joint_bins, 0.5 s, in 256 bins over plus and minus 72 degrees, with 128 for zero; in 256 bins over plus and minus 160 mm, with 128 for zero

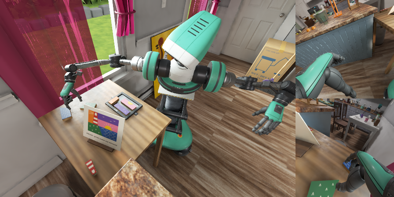R joints -42 69 75 86 103 -67 -6, 439 -610 875, 12 34 -93, 97 -25 4, 48, tips 15 4 124, 15 89 125, 7 44 74, -10 40 66, -22 39 60. L joints -39 53 91 125 109 -89 -2, 327 428 944, -5 -25 -97, -98 19 0, 96, tips 15 12 123, 21 -106 124, 4 -106 125, -13 -107 122, -28 -104 102. Torso joints 124. Base. Camera 903 -26 1532, -69 -17 -70, -26 96 3

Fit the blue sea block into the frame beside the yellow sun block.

125 136 123 122 106 146 168 126 128 128 128 128 128 128 128 128 128 128 128 128 128 128 128 129 130 130 126 129 125 124 255 128 128 128 128 128 128 128 128 128 128 128 128 128 128 128 128 128 128 128
